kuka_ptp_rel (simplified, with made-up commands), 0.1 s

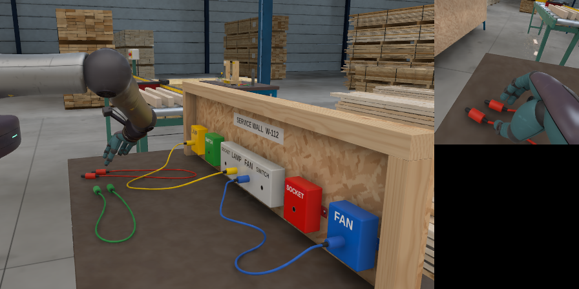R joints 2 88 64 88 -25 41 -48, 298 415 67, -53 2 -85, -17 98 14, 35, tips 15 22 125, 23 72 126, 6 72 126, -10 40 66, -22 39 60. Torso joints 767. Base. Camera 603 -848 412, 5 97 -23, 100 -5 0

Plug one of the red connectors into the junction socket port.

PTP_REL {A1 1.00, A2 -0.11, A3 -1.25, A4 3.65, A5 -0.32, A6 -5.06, A7 1.30}
